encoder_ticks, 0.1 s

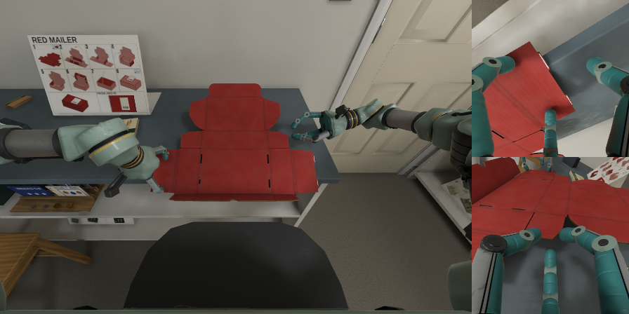R joints 91 44 -122 59 -21 93 134, 558 -203 874, -8 96 -26, 99 5 -11, 28, tips 0 -22 147, 19 11 146, -19 11 147. L joints 94 56 -100 138 -150 105 142, 431 256 826, 38 10 -92, -3 100 9, 99, tips 0 58 147, 50 -28 146, -50 -28 147. Torso joints 240. Base. Head 0 49. Camera 100 0 1273, 66 0 -75, 0 -100 0
3078,2545,663,2719,1807,3107,3578,28,0,-22,147,19,11,146,-19,11,147,3112,2684,914,3614,341,3242,3659,99,0,58,147,50,-28,146,-50,-28,147,240,0,0,2048,2049,2601

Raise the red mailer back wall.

3071,2531,667,2697,1810,3111,3576,28,0,-22,146,19,11,147,-19,11,147,3103,2673,896,3614,301,3249,3674,102,0,58,147,50,-33,149,-51,-31,147,240,0,0,2048,2049,2601
